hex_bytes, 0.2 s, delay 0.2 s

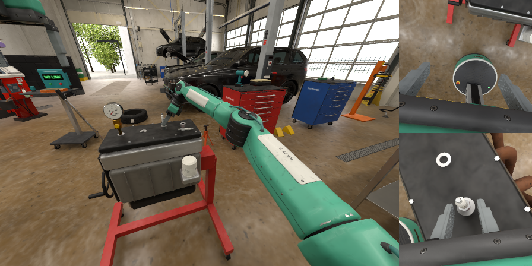R -192 294 680, -57 82 -2, -2 1 100, 37. L -401 -1 363, 0 100 0, 95 0 32, 110. Camera 336, 0 47 88, 100 0 0

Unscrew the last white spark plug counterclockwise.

80B7CA7E25D27F8B1BAAE7FE7FE7FB8008007FE000
